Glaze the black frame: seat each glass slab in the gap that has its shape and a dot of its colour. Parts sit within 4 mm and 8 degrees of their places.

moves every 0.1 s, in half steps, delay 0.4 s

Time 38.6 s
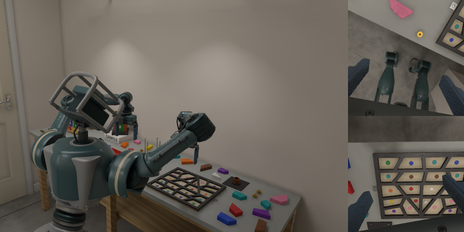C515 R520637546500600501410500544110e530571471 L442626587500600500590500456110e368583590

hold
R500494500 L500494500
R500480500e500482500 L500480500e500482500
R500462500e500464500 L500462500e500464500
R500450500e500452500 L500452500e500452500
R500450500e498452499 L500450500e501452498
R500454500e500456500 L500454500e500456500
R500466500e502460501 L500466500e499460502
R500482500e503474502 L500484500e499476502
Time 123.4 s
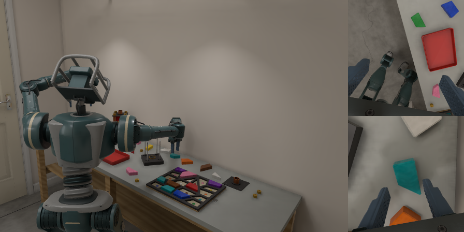C515 R512682678500600500557500582052e512619604 L357602656500600500592500538110e306569606

R495518509
R496524507
R498528503
R499528502
R500520500
R500514500
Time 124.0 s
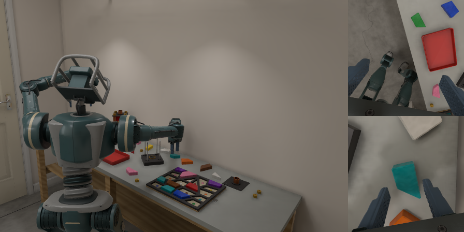C515 R511685679500600500557500582052e510619605 L357602656500600500592500538110e306569606

hold
hold
hold
R500500500500500500460
R500500500500500500460
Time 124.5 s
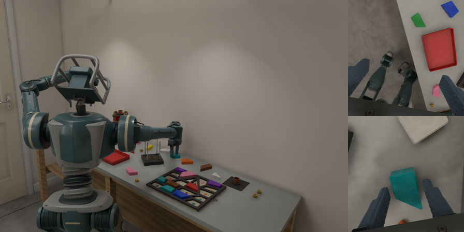C515 R511691680500600500557500582052e509622606 L357602656500600500592500538110e306569606

R500500500500500500460
R500500500500500500460
R500498500
R501490498500502500500
R500476496500504500500
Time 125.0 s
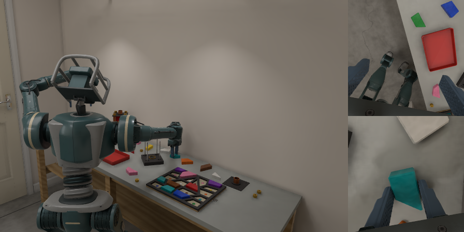C515 R511691680500600500557500582038e509622606 L357602656500600500592500538110e306569606

R504460482502512501500
R508448463500524500500
R516444435500546500500
R523450409499564502500
R529466387499578502500
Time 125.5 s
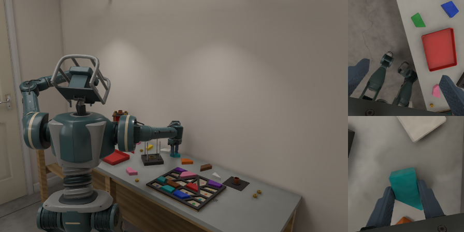C515 R511688679500600500559500581037e510621606 L357602656500600500592500538110e306569606

R531484376499586502500
R531494372497590501500
R531498372497590501500
R531500372499590502500
R533502373500590500500
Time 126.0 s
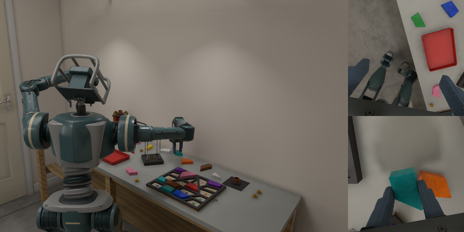C515 R516676658500600501591500541037e524615587 L357602656500600500592500538110e306569606

R534502371497590501500e504462378
R533500373497590501500e492466383
R530500373499590502500
R530500373500588500500
R532500374498588499500e461462392
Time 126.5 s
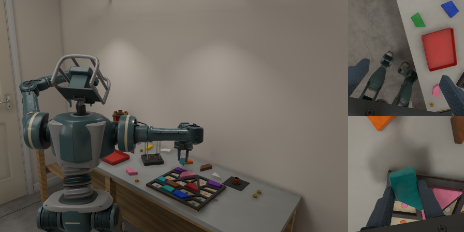C515 R525675625500600501593500463037e533607554 L357602656500600500592500538110e306569606

R533498377497588501500e453470396
R531498376497590501500e445472401
R531498376499588502500e440472410
R533500377500586500500e437476419
R532500382498584499500e435482426
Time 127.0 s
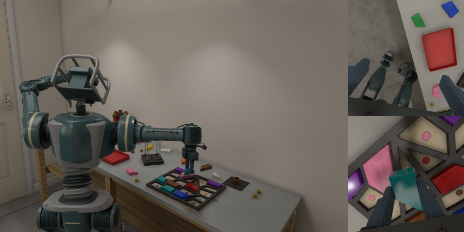C515 R533675592500600500537500407037e527597524 L357602656500600500592500538110e306569606

R526506396498574499500
R521512415497562501500
R516522439497544501500
R510528464500526500500e493496496
R503526483500512500500e505494508
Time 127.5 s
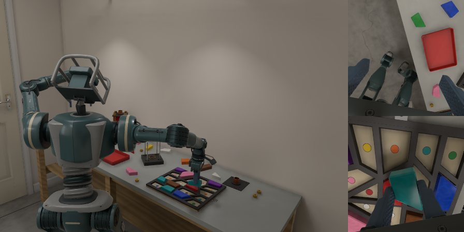C515 R542675560500600500461500408037e511590500 L357602656500600500592500538110e306569606

R501518494e509488512
R501510498
hold
hold
hold
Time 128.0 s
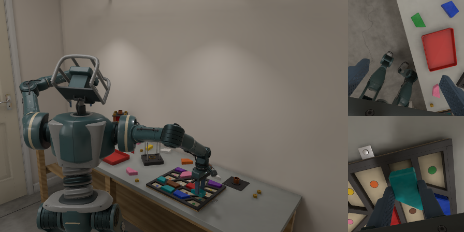C515 R545681548500600500436500423037e505589496 L357602656500600500592500538110e306569606

R504504500e506494509
R509508501e511492513
R510510499e513490517
R507510500e509492512
R503514499
R500518500
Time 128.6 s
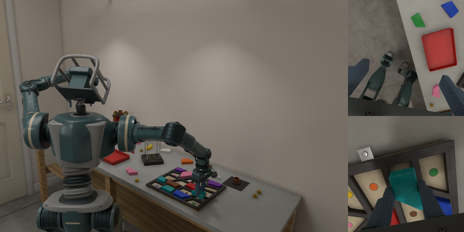C515 R545683548500600500436500423037e507587497 L357602656500600500592500538110e306569606

R500516500
R500512500
hold
R500502500
hold
